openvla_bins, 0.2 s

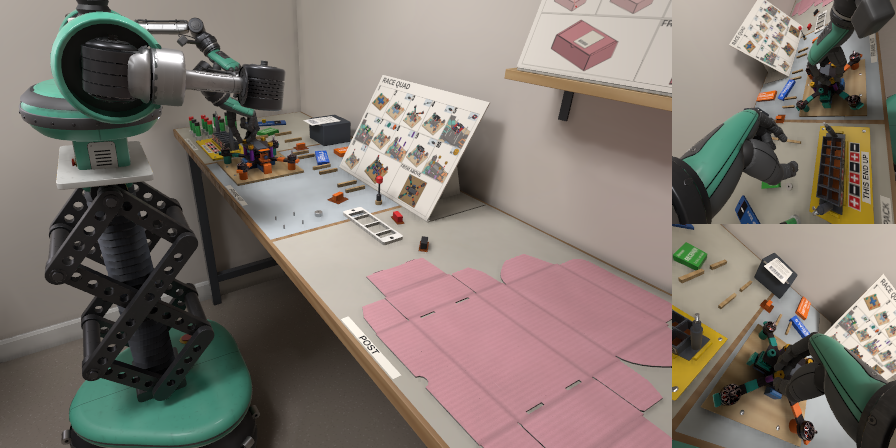R -279 -260 1351, 1 88 47, 88 -23 41, 7, tips 15 35 124, 24 57 125, 7 57 124, -10 43 55, -22 42 51. L -359 -438 1490, 1 88 47, -92 -17 35, 21, tips 15 -22 125, 16 -72 125, 6 -44 75, -10 -40 66, -21 -39 60. Base. Camera 494, -1 -88 -47

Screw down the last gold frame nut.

127 127 128 128 128 128 24 126 120 130 129 133 130 128 131 129 128 128 128 128 128 128 128 128 128 128 128 128 55 128 128 128 128 128 128 128 128 128 128 128 128 128 128 128 128 128 128
